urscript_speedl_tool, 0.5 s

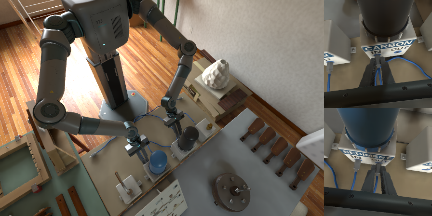R -41 962 209, 31 87 -40, -79 0 -62, 16. L 175 962 378, 35 83 -44, -79 1 -61, 16. Base. Camera 1017, 5 85 52, 100 -6 0

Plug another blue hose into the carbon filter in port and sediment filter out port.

speedl(in_tool([-0.017, 0.001, -0.011, 0.01, -0.04, -0.01]), a=5) # right
rq_move(255) # right
speedl(in_tool([-0.017, 0.000, -0.012, -0.01, -0.04, 0.00]), a=5) # left
rq_move(255) # left
set_base([0.002, 0.000, 0.000])
